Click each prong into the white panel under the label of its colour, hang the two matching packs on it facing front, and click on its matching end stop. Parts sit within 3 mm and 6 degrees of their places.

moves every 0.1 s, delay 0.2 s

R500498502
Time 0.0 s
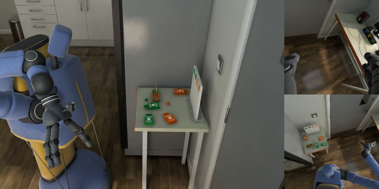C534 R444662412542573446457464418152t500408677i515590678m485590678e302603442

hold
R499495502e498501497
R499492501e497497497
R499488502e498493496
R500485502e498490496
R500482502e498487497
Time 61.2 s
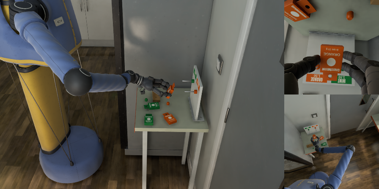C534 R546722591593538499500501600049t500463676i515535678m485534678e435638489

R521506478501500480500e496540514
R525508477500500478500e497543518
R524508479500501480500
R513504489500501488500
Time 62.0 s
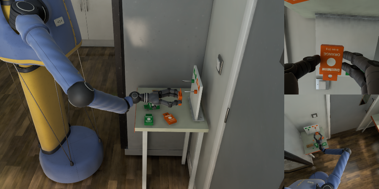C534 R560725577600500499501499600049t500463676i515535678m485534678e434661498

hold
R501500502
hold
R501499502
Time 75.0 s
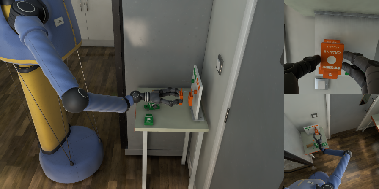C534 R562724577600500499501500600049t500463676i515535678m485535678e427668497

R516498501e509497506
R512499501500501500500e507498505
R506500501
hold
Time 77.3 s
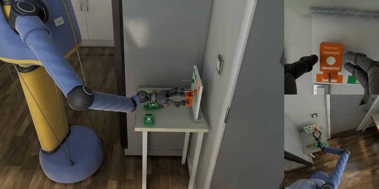C534 R571725577600500497503500600066t500455677i515543678m485543678e432668501

R455498505481498512500e487476476
R463502507472495513500e495472481
R472502507465493513500e502467485
R478503508462490513500e507464488
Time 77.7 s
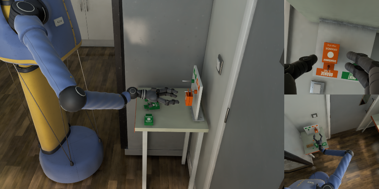C534 R553725578599514498500514599069t500453677i515545678m485545678e425662491

R480502508462489512500e509463490
R481502507463487512500e508463491
R483502508463485512500e499472489
R484502507464484512500e498475490
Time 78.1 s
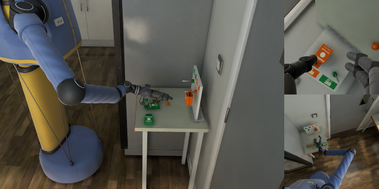C534 R543727581595530499482561577070t500453677i515546678m485545678e428648487

R484503507465483512500
R485502508465481512500
R486503509465480512500
R486503508466478513500e513466503
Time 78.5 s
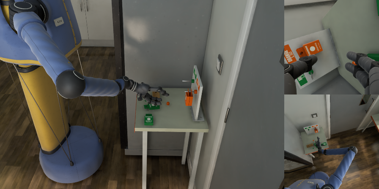C534 R536729584589545499458585530070t500453677i515546678m485545678e430636484

R487502507467477513500e516465506
R487502506469476512500e519465511
R487503507470475512500e522467515
R487503507470474512500e517479512
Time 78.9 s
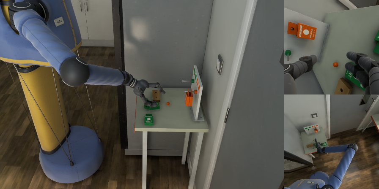C534 R530731587581558500444578472070t500453677i515546678m485545678e436622486

R487503508471473513500e516485512
R486503507472472513500e521477518
R487503507473471512500e520480517
R488503508475469512500e513486514
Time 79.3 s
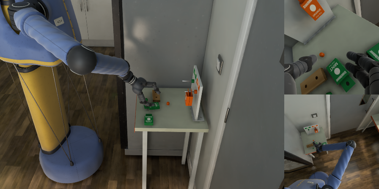C534 R524733589571571501455546424070t500453677i515546678m485545678e443612491

R488503508477469511500
R488502507479471510500
R489502507482474509500e515485516
R494501505489484506500e507496507
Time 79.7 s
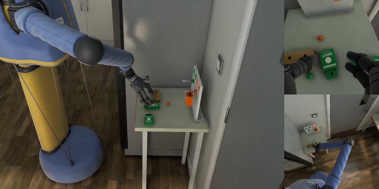C534 R519736592558581501491508401070t500453677i515546678m485545678e450604498

R498500502496494503500e501502500
hold
R499499501
hold
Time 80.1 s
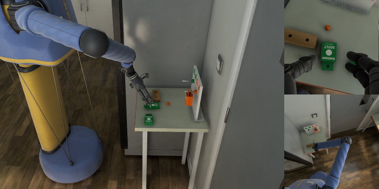C534 R516737594551586500517490402070t500453677i515546678m485545678e454600503

hold
hold
R500499502
hold
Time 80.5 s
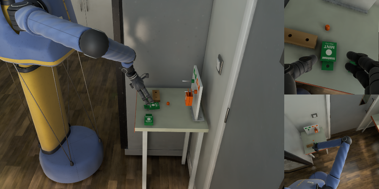C534 R516737594551586501517491402070t500453677i515546678m485545678e454600503

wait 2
R503501503500500508500
R507504503500501517500
R510505504499501523500
R511507504499501525500
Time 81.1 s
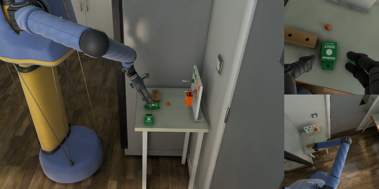C534 R516737594547588501517492402070t500453677i515546678m485545678e456599504

R512509504499501525500
R510512503499501524500
R506518503500501516500
R502523503
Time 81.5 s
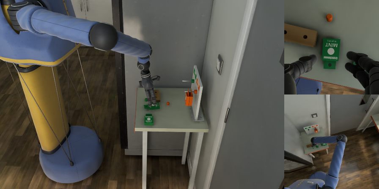C534 R520742595514599500518497402070t500453677i515546678m485545678e464598515

R499521501
R499513501499500500500e505508506
R499506501
hold
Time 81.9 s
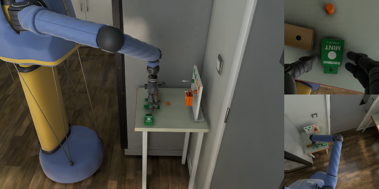C534 R522750596500600500517500401070t500453677i515546678m485545678e468604522

hold
hold
R500497501
R500496501t500504500i500496500m500496500
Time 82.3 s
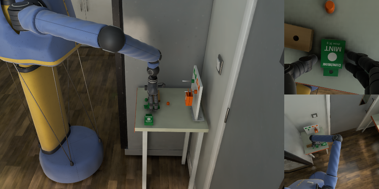C534 R521752596500600499517499401070t500453677i515546678m485545678e469605524

Rt500505500i500495500m500495500
R499498501t500505500i500495500m500495500
Rt500505500i500495500m500495500
Rt500505500i500495500m500495500
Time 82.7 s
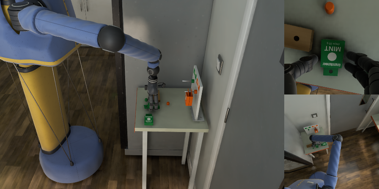C534 R522751596500600499517499401065t500456677i515543678m485543678e469604524

Rt500505500i500495500m500495500
Rt500505500i500495500m500495500
Rt500506500i500494500m500495500
Rt500502500i500499500m500499500
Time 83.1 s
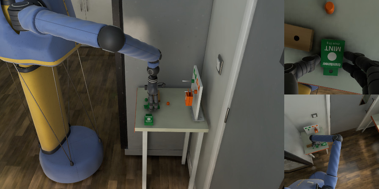C534 R522751596500600499517499401054t500462677i515538678m485537678e469604524

Rt500504499i500497499m500497499
Rt500507497i500495498m500494498
Rt500509497i500493498m500493498
Rt500509498
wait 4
R499498500
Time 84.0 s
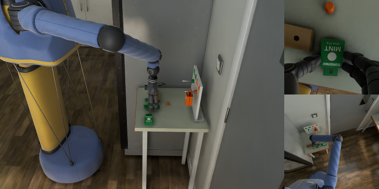C534 R522751596500600499517499401049t500464676i515536678m485535678e469604524

hold
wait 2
R500484502500504498500
R502470502500509496500
R506468503501519491500
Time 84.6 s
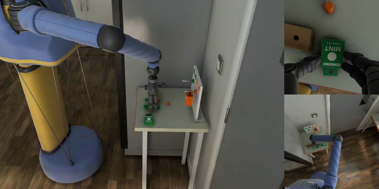C534 R521751596500600499517499401049t500464676i515536678m485535678e469604523

R509475505502528486500
R511482505504532484500
R512485506506533484500
R511489506509533484500
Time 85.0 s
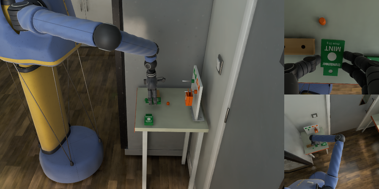C534 R524740597512599499490500400049t500464676i515536678m485535678e465600517

R511489506510533483500e489515484
R511490506512532483500e489517484
R512491506514531483500
R512492505516530483500
